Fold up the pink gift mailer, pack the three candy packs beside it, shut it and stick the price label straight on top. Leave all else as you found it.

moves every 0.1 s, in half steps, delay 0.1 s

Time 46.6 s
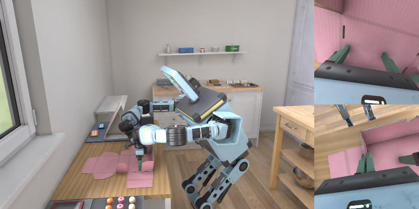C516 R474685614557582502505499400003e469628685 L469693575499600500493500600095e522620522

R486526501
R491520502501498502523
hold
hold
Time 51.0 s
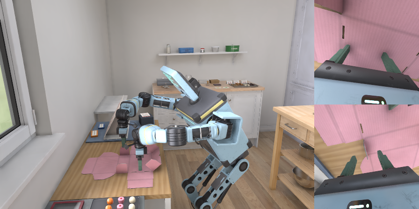C516 R440674611500600500506500400062e471612681 L469693575499600500493500600094e522620522

hold
hold
hold
R496504498
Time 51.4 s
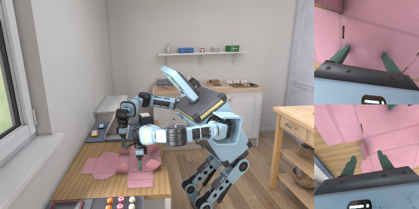C516 R440673611500600500506500400062e471612681 L469693575499600500493500600094e522620522

hold
hold
hold
R494524502501500484494
R489544506502500470500
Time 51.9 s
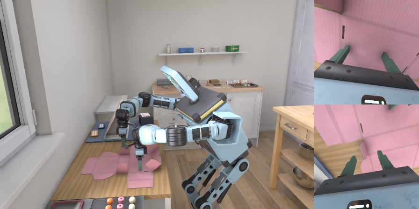C516 R440674611500600500506500400062e471612681 L469693575499600500493500600094e522620522

R486552505501498466500
R488544504501498469500
R492528503502500480500
R496512501501500494494
